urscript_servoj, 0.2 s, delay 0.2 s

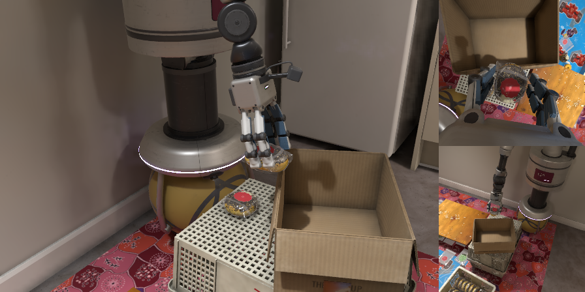R joints 39 79 91 105 11 28, 450 -277 565, 28 1 -96, 15 -99 4, 76. Torso joints 13. Camera 839 -928 964, -55 70 -45, 80 60 -4
servoj([0.6770, 1.3831, 1.5899, 1.8352, 0.1907, 0.4853])
rq_move(93)
set_torso([0.013])

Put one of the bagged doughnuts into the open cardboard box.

servoj([0.4742, 1.4681, 1.4159, 2.3520, 0.0490, 0.3569])
rq_move(95)
